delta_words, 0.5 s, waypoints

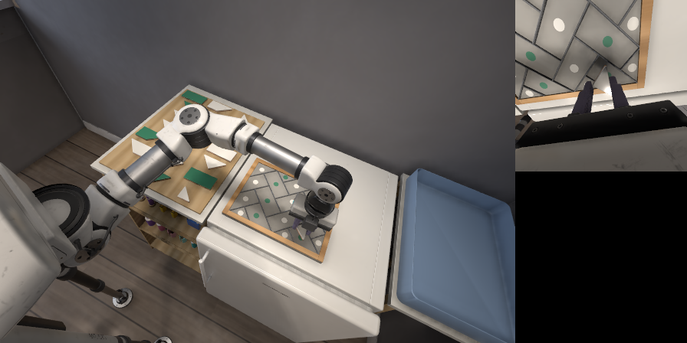R 210 624 280, -1 100 -1, 93 1 -37, 30. Base. Camera 1537, 10 80 60, 99 -13 0

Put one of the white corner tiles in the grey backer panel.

R right 54 down 15 near 20 cw 3 tipright 1 close 11
